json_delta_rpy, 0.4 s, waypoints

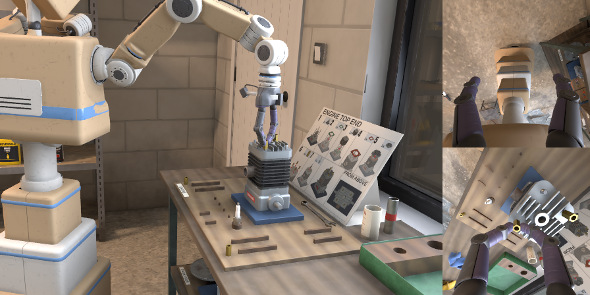R -57 -722 236, 0 0 -100, 90 -44 0, 7, tips 0 -12 146, 0 12 146. L 282 -30 212, 0 0 -100, 0 -100 0, 126, tips 0 75 146, 0 -74 147. Base. Camera -1214 -787 529, 95 15 -27, 17 -98 4

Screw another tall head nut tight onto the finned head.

{"right": {"position": {"x": 0.7, "y": 0.3, "z": -0.7}, "rotation": {"roll": 0.0, "pitch": 0.1, "yaw": -54.0}, "grip": 0.00, "thumb": {"thumb_x": 0.0, "thumb_y": 12.2, "thumb_z": -5.4}, "index": {"index_x": 0.0, "index_y": -18.7, "index_z": -8.5}}, "left": {"position": {"x": -0.2, "y": 0.1, "z": 0.1}, "rotation": {"roll": 0.0, "pitch": -0.1, "yaw": 0.0}}, "base": {"forward": 0.2, "left": 0.1, "turn_left": 0.0}}
